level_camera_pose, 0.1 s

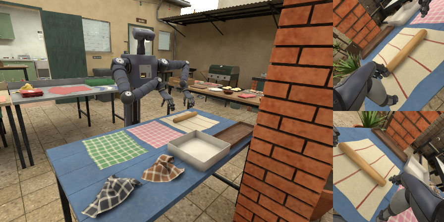R 28 411 1304, -2 100 4, 81 4 -58, 96, tips 15 -12 123, 21 106 124, 4 106 125, -13 107 122, -28 104 102. L 216 453 1510, 1 100 -3, -52 3 85, 63, tips 15 -8 124, 21 -86 126, 4 -85 125, -12 -86 122, -28 -88 109. Base. Camera 529, 1 32 95, 100 -4 0
R507603576498600504581504442096t500500500i500500500m500500500r500500500l500500500 L554613627501600497448503585063t500500500i500500500m500500500r500500500l500500500 B500500500

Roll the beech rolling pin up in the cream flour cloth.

R509601581501600500583499445096 Lt500501499
